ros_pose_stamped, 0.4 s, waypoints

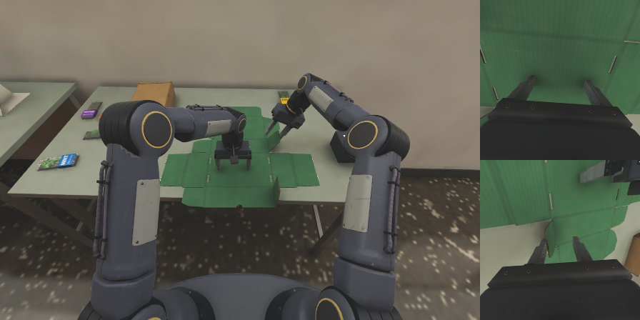R 657 -133 877, 0 42 -91, 0 91 42, 50. L 540 25 815, 0 0 -100, 0 100 0, 99. Base. Head 0 50. Camera 48 -1 1442, 64 0 -77, 0 -100 0
right_pose: {position: {x: 0.6570, y: -0.1331, z: 0.8766}, orientation: {x: -0.001, y: 0.977, z: 0.215, w: 0.001}}
right_gripper: {position: 0.0502}
left_pose: {position: {x: 0.5396, y: 0.0252, z: 0.8148}, orientation: {x: 0.000, y: 1.000, z: 0.000, w: 0.000}}
left_gripper: {position: 0.0994}
base: {forward: 0.0000, left: 0.0000, turn_left: 0.000}
head: {pan: 0.001, tilt: 0.872}

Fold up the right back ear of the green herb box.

right_pose: {position: {x: 0.6578, y: -0.0725, z: 0.8743}, orientation: {x: -0.001, y: 0.976, z: 0.216, w: 0.000}}
right_gripper: {position: 0.0501}
left_pose: {position: {x: 0.5391, y: 0.0250, z: 0.8031}, orientation: {x: 0.000, y: 1.000, z: 0.000, w: -0.001}}
left_gripper: {position: 0.1000}
base: {forward: 0.0001, left: 0.0001, turn_left: 0.000}
